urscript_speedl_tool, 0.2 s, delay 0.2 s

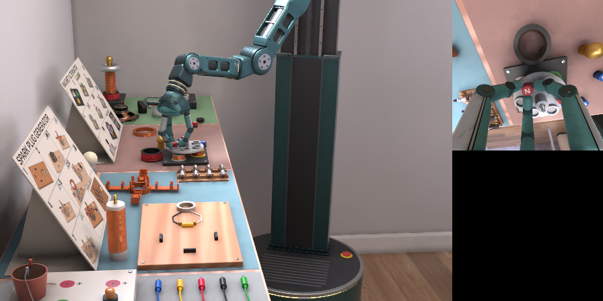R -155 608 1910, 0 100 0, 58 0 81, 24, tips 0 -21 152, 18 11 152, -16 9 152. Base. Camera 1470, 0 31 95, 100 -1 0

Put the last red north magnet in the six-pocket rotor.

speedl(in_tool([0.027, 0.074, -0.104, 0.17, 0.05, 0.00]), a=5)
rq_move(201)
set_thumb([0.000, -0.015, 0.005])
set_index([0.007, 0.001, 0.005])
set_middle([-0.010, 0.006, 0.005])
set_base([0.000, 0.000, 0.00])
